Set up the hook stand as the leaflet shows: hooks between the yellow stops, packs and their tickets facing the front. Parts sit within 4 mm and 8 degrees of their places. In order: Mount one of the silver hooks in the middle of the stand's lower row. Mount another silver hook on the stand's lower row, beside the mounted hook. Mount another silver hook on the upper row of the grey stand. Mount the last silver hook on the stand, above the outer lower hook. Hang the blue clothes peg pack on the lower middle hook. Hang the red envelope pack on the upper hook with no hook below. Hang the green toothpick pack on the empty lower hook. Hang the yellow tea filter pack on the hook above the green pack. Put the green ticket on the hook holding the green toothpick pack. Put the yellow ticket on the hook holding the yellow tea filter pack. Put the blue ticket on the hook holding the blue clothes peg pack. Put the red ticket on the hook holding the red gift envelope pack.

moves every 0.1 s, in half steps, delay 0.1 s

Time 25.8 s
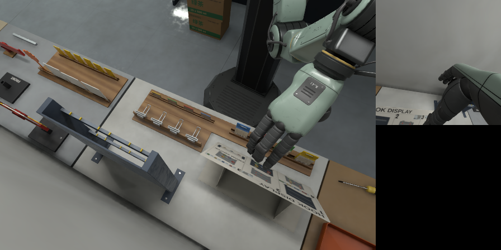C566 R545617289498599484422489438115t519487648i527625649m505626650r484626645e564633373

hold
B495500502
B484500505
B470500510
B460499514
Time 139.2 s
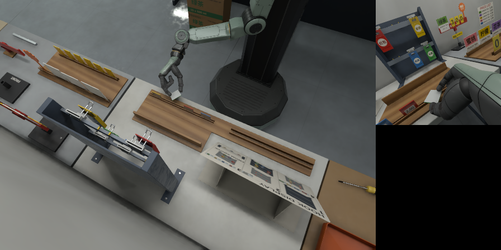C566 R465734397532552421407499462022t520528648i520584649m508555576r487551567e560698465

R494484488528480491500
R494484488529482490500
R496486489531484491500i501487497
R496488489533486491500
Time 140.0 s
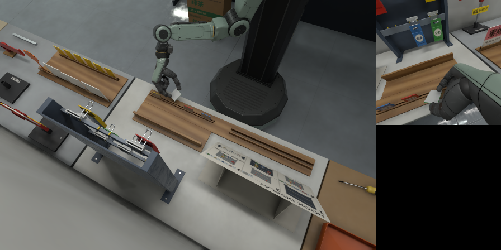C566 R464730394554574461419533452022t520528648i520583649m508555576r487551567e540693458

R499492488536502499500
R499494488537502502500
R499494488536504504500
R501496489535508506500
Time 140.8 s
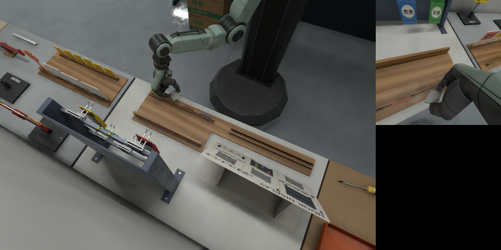C566 R463728391547588500413547486022t520528648i520583649m508555576r487551567e533688442

R503500490529516514500
R502500492525518517500
R502502492524518518500
R502502492524518520500
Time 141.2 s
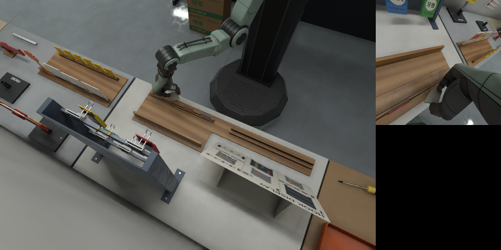C566 R463729390539591511408539505022t520528648i520583649m508555576r487551567e535687438

R502502492523518522500
R503502493521520521500
R503502493518520522500
R503502493516520523500
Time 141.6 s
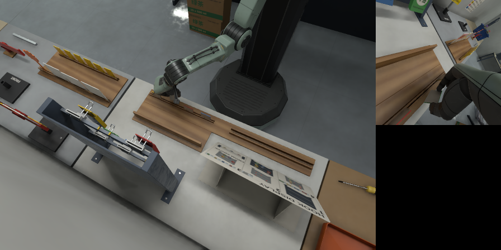C566 R463729389527594522405521524022t520528648i520583649m508555576r487551567e537686432

R503504493515520525500
R503504493513520524500
R503504495510516520500
R502502496507510514500
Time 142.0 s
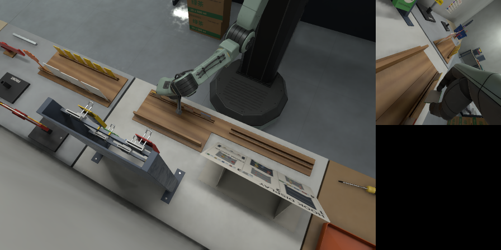C566 R463730388514595529408501540022t520528648i520583649m508555576r487551567e540686428

hold
hold
R500500500500500500500
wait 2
R499500497504496502500
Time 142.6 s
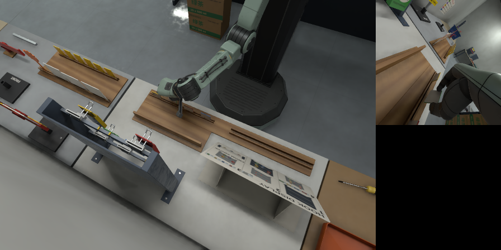C566 R463730387510595530409496542022t520528648i520583649m508555576r487551567e541685427

R501502494510492503500
R504504491512488503500
R504504491513484506500
R504504491514484507500
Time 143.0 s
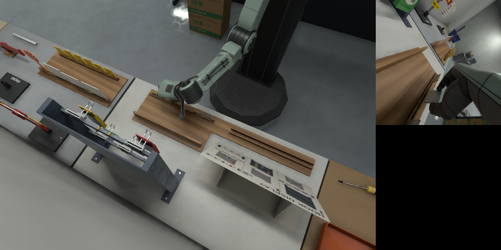C566 R463730386506593537407491535022t520528648i520583649m508555576r487551567e543686426

R503504490513486504500t499510498
R500508491510490503500
R499510493506494501500
R499508497
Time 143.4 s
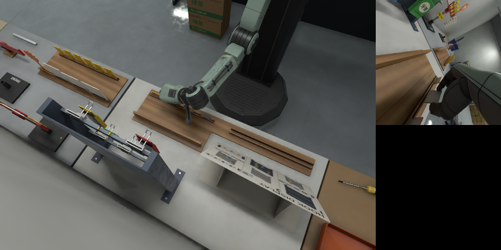C566 R464731385499589545404486526022t520528648i520583649m508555576r487551567e544685425

R500502500500498500500
hold
hold
R497500501499502502500
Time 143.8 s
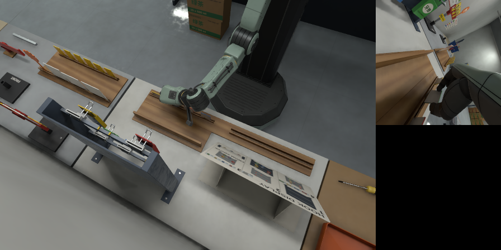C566 R463732385499589546404486524022t520528648i520583649m508555576r487551567e544685425

R495500502
R494500504499500502500
R495502502497500501500
R497504501
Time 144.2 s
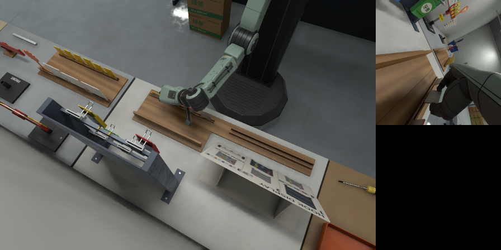C566 R462732385498589546404485525022t520528648i520583649m508555576r487551567e544685425

R500504500
R502504501
R501502503
R501502503
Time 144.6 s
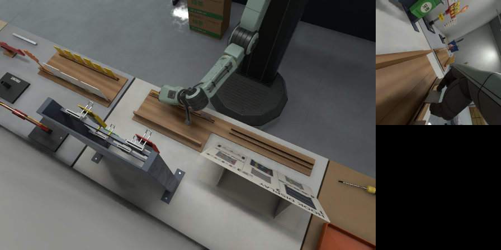C566 R462733385498589545404485525022t519528648i520583649m508555576r487551567e544686425

hold
R500502500504500497500
R499502497508500497500
R496504494513500495500
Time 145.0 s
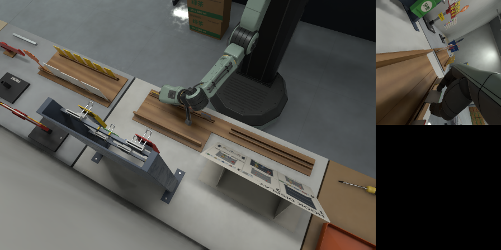C566 R462734385499589546404485525022t519528648i520583649m508555576r487551567e544685425

R497504492515500492500
R498502495510500494500
hold
R500500500500498500500
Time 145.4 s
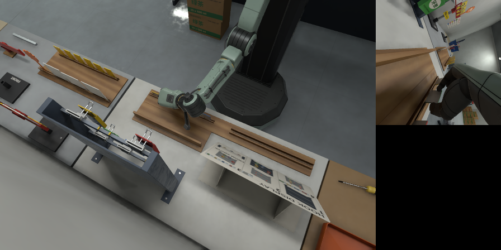C566 R462734385503584554404488524022t520528648i520584649m508555576r487551567e541682420

hold
hold
R496504494509500495500
R494508490518500491500
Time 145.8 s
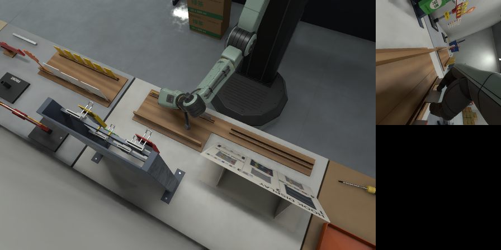C566 R462734385502584554404488524022t520528648i520584649m508555576r487551567e541682420

R494510488521500488500
R495508491520500490500
R498504495512498494500
hold
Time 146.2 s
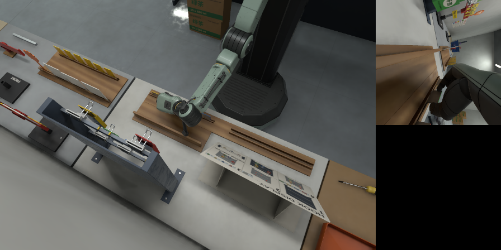C566 R461736383509575566403492523022t520528648i520583649m508555576r487551567e535673410

hold
hold
Rt500507499i502490498
Rt500502500i500497500
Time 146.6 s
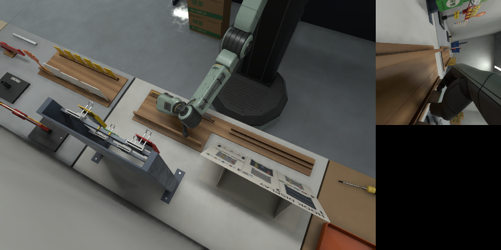C566 R461736383509574567403492522022t520528648i520583649m508555576r487551567e534672410

Rt500499500i500501500
R500500500500500500500
Rt500499500i500501500
Rt500499500i500501500
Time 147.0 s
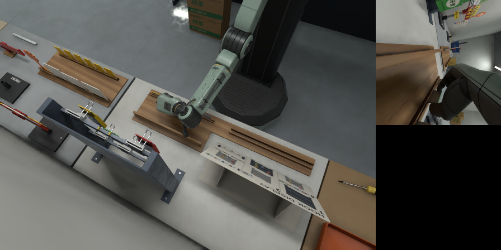C566 R461736383509574567403492522024t520527648i520585650m508555576r487551567e534672410

Rt500497500i500503500
Rt500493500i500507500m500499504r500499504
Rt500491500i500509500m500499507r500499506
Rm500500507r500499506
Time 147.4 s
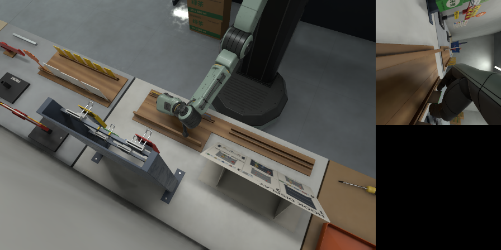C566 R461736383509574567403492522028t520524648i520588650m508554577r487551568e534672410

Ri500504500m500500507r500499507
Rm500499506r500499506
R500498500m500499505r500499505
R497492501m500499503
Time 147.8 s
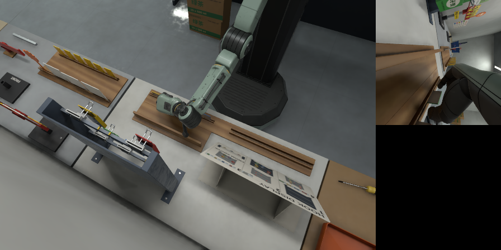C566 R461736383509574567403492522038t520517648i520595650m508553586r487549577e534672410

R497486501m500500502r500499501
R497478501
R497474501
R499480502495500502500
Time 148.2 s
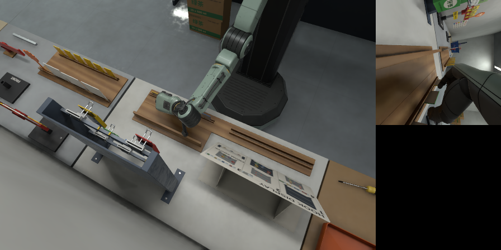C566 R461733383509574567403492522038t520517648i520595650m508553589r487548580e534673410

R501490503487500505500
R502492505478500509500
R503488508472500511500
R504486511470500512500
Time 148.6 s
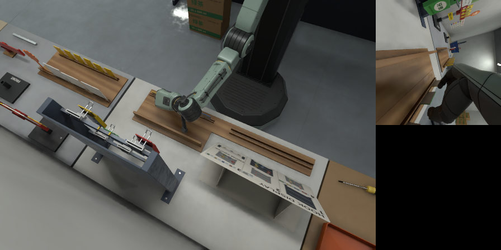C566 R460730383506581559403490522038t520517648i520595650m508553590r487548580e537678416

R504488511467500513500
R504490511467500513500
R504490511467502513500
R502492510465502512500
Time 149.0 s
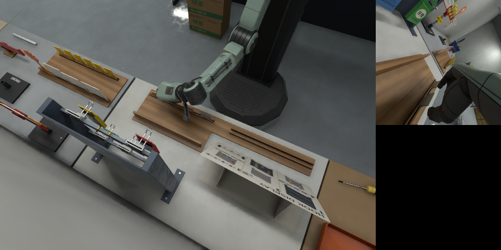C566 R461728384497593537404487525038t520517648i520595650m508553590r487548580e544687428

R502494510465502512500
R504496511465504512500
R504498511466504510500
R504500511466504510500
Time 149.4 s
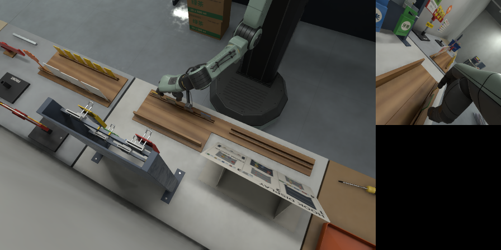C566 R461726385488599512406485531038t520517648i520595650m508553590r487548580e551693439

R502500510464504510500
R501502512464504510500
R504504511464504511500
R504506511464504511500
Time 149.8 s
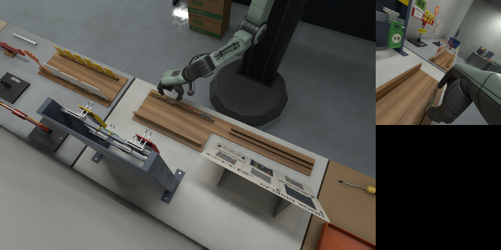C566 R461726387481597486408487537038t520517648i520595650m508553590r487548580e558696449

R504506511464504510500
R502508510465504508500
R502510510464504510500
R504512511464504510500
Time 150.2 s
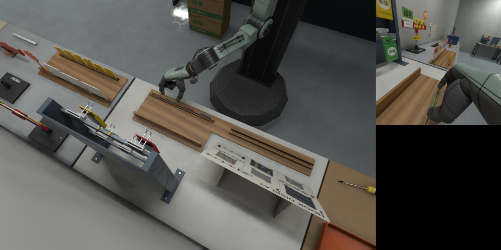C566 R462727388472587458410492544038t520517648i520595650m508553590r487548580e568699462

R505512509464504510500
R503510508464504510500
R503512508463504507500
R503512508471502506500
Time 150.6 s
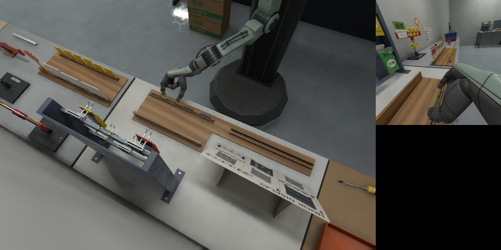C566 R462729389465572440412497547038t520517648i520595650m508553590r487548580e575699467

R502508505480502504500
R501504503490502502500
hold
hold
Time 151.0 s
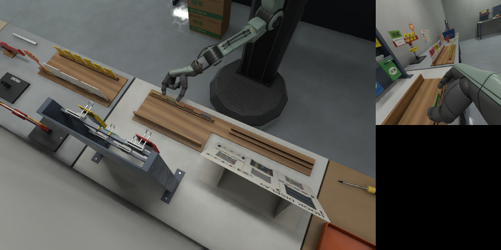C566 R462730389463561430413502549038t520517648i520595650m508553590r487548580e579699471

hold
hold
hold
R498508499496500505500t500498500i500503500
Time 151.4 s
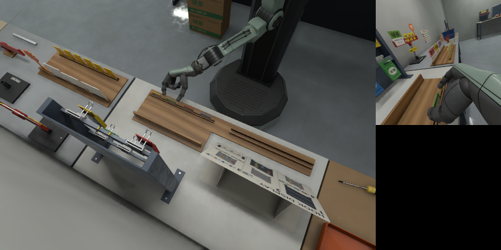C566 R462730389462561430413502549038t520517648i520595650m508553590r487548580e579699471

R496518498489500508500
R497532496483500512500
R495540496480500515500
R498536495482500514500
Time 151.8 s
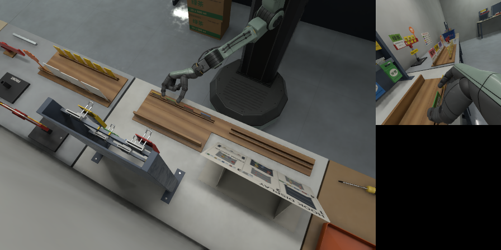C566 R461734389459553426413501549041t520515648i520598650m508553590r487548580e580698471

R500526496487500509500
R500516496493500505500
hold
hold
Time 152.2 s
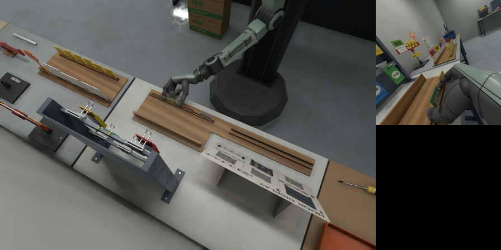C566 R461740387456542421413499549041t520515648i520598650m508553590r487548580e579699471

hold
Rt500503500i500497500
R502500501t500506500i500495500
hold
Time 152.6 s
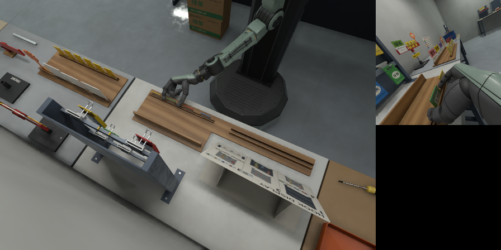C566 R461740387455542421413498549039t520516648i520596650m508553590r487548580e579699471

Ri500495500
Rt500503500i500495500
Rt500503500
Ri500496500
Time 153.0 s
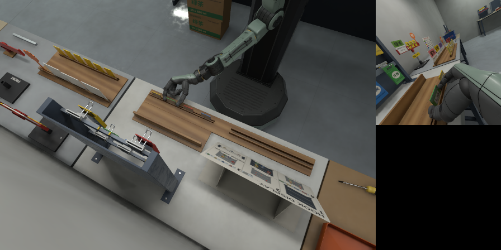C566 R461740387455542421413498549032t520521648i520591650m508553590r487548580e579699471

Rt500503500i500496500
Rt500502500i500498500
Rt500507499i501494499m500500497r500501498
Rt500512498i501489498m500499496r500500496
hold
Rt500513498i501488498m500500496r500500496
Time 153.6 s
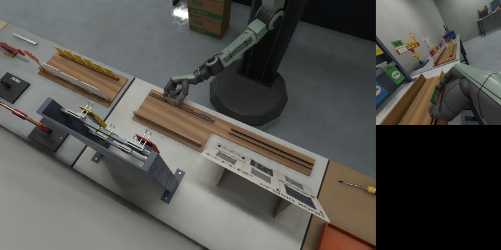C566 R461740387455542421413499549028t520523648i520588650m508553587r487549578e579699471

Rm500500496r500500497
Rm500500496r500500497
Rm500500496r500501497
hold
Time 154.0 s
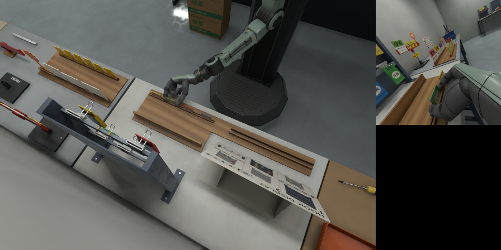C566 R461740387455542421413499549027t520524648i519588650m508552582r487549573e579699471

Rm500500496r500501497
hold
Rm500501497r500501497
R500494500
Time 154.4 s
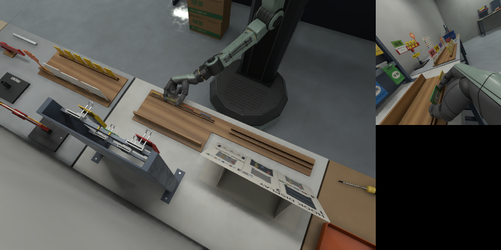C566 R461740387455542421413499549027t520524648i519588650m508552578r487550570e579699471

R500488500
R500482500m500501499r500501499
R500478500
R499474502
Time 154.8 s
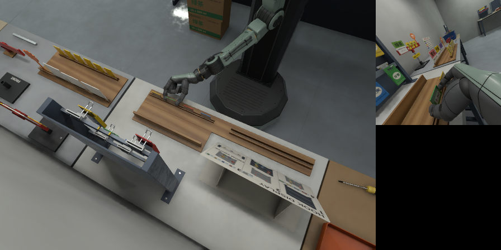C566 R461737387455542421413498549028t519524648i519588650m508553576r487551568e580698471

R498466499
R492458494497500501500
R479452483
R458448467497500501500
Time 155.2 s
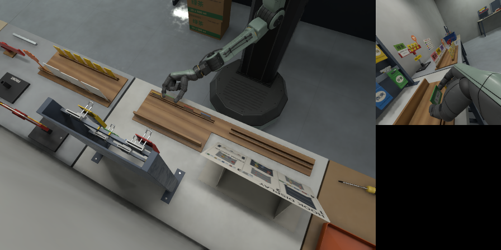C566 R460730387455542421413499549028t519524648i519588650m508554576r487551567e580698472

R444444455496500503500
R439444451496500503500
R439444451495500502500
R438442453495500502500
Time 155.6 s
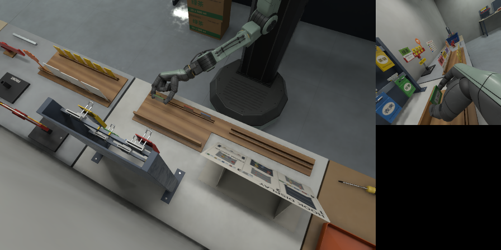C566 R447716377455538420413499549028t519524648i519588650m508554576r487551567e567699461

R438442453496500503500
R439444451496500503500
R437444450496500503500
R437446450495502502500
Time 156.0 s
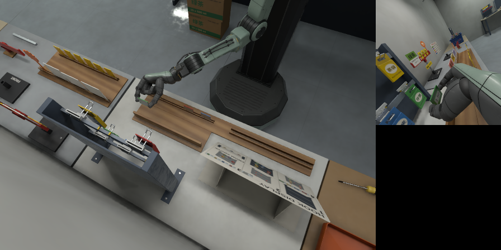C566 R435705368454535418413499549028t519524648i519588650m508554576r487551567e557697453

R437448450495502502500
R438456444
R438466439499500502500
R442478441
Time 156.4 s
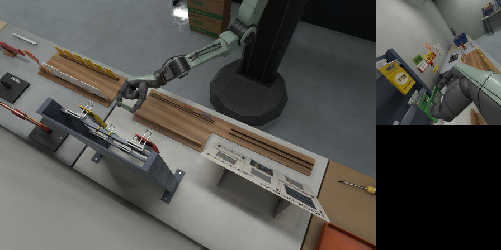C566 R421694356453532418413499549028t519524648i519588650m508554576r487551567e542691442

R451488450
R468494465
R483498481
R493500492t502512498
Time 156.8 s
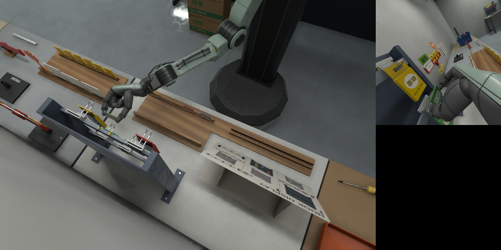C566 R410691345453532417413499549028t519524648i519588650m508554576r487551567e531683432

hold
hold
R491500482
R481500465
